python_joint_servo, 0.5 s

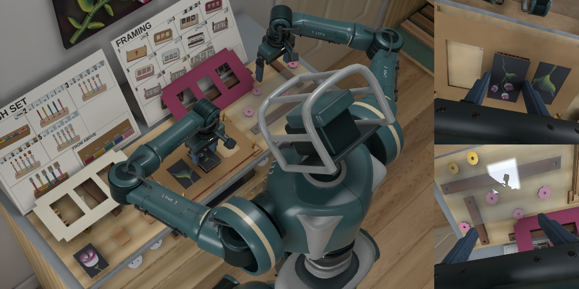R joints 84 60 -77 102 -91 98 -139, 457 -308 129, 0 0 -100, 0 100 0, 107. L joints 86 20 -95 104 -96 85 -96, 397 23 49, 1 0 -100, 0 100 0, 57. Torso joints 383. Base. Camera -326 693 1588, 39 -39 -83, -67 -74 3
right.servo_j([1.463, 1.052, -1.341, 1.777, -1.593, 1.715, -2.425])
right.gripper.move(0.107)
left.servo_j([1.497, 0.357, -1.654, 1.823, -1.673, 1.480, -1.672])
left.gripper.move(0.057)
torso.move(0.383)
base.move(0.000, 0.000, 0.000)

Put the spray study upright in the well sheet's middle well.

left.servo_j([1.482, 0.355, -1.668, 1.821, -1.701, 1.463, -1.668])
left.gripper.move(0.045)
